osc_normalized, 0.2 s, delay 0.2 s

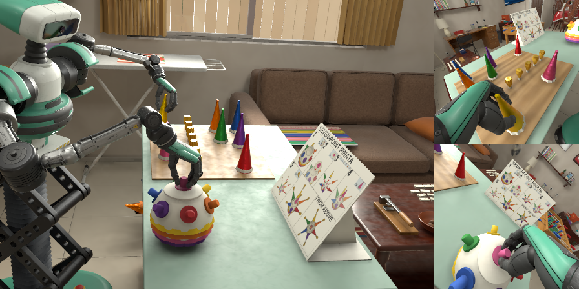R 597 -142 186, 0 0 -100, 84 54 0, 15, tips 16 30 124, 21 61 126, 4 58 125, -12 53 122, -28 55 109. L 244 611 125, -3 -44 -90, -100 4 1, 24, tips 16 -25 124, 21 -63 126, 4 -66 126, -12 -59 121, -28 -61 109. Base. Camera 977 -1318 801, -22 90 -37, 96 27 7

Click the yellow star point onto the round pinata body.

[0.000, 0.000, 0.000, 0.001, -0.001, 0.109, 1.00, 0.000, 0.004, -0.006, 0.000, 0.000, 0.000, 0.000, 0.000, 0.000, 0.000, 0.000, 0.000, 0.000, 0.000, 0.000, 0.243, -0.226, 0.088, -0.096, 0.059, 0.068, 0.81, 0.001, -0.026, -0.007, 0.001, 0.013, -0.007, 0.003, 0.007, -0.005, 0.000, 0.000, 0.000, 0.000, 0.000, 0.000, 0.000, 0.000, 0.000]
